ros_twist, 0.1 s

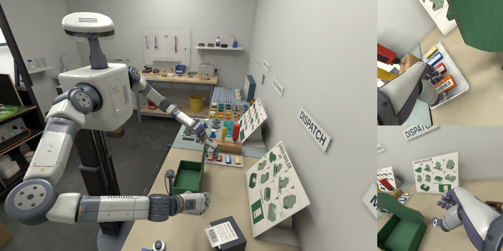R 542 -246 213, -1 79 -62, 100 1 0, 36, tips 15 21 124, 21 73 125, 4 72 125, -13 73 122, -27 75 109. L 576 272 25, 0 0 -100, -100 2 0, 32, tips 16 -24 124, 21 -70 126, 4 -71 125, -13 -70 122, -28 -67 109. Base. Camera 592 -765 812, -15 87 -47, 98 17 1

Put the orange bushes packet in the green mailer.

right_twist: {linear: {x: 0.000, y: 0.000, z: 0.000}, angular: {x: 0.00, y: 0.00, z: 0.00}}
right_gripper: {position: 0.037}
right_thumb: {thumb_x: 0.000, thumb_y: 0.000, thumb_z: 0.000}
right_index: {index_x: 0.000, index_y: 0.000, index_z: 0.000}
right_middle: {middle_x: 0.000, middle_y: 0.000, middle_z: 0.000}
right_ring: {ring_x: 0.000, ring_y: 0.000, ring_z: 0.000}
right_little: {little_x: 0.000, little_y: 0.000, little_z: 0.000}
left_twist: {linear: {x: -0.017, y: 0.002, z: 0.184}, angular: {x: 0.00, y: 0.00, z: 0.00}}
left_gripper: {position: 0.017}
left_thumb: {thumb_x: 0.000, thumb_y: 0.000, thumb_z: 0.000}
left_index: {index_x: 0.001, index_y: 0.018, index_z: -0.004}
left_middle: {middle_x: -0.001, middle_y: 0.018, middle_z: -0.004}
left_ring: {ring_x: 0.000, ring_y: 0.000, ring_z: 0.000}
left_little: {little_x: 0.000, little_y: 0.000, little_z: 0.000}
cmd_vel: {linear: {x: 0.000, y: 0.000}, angular: {z: 0.00}}
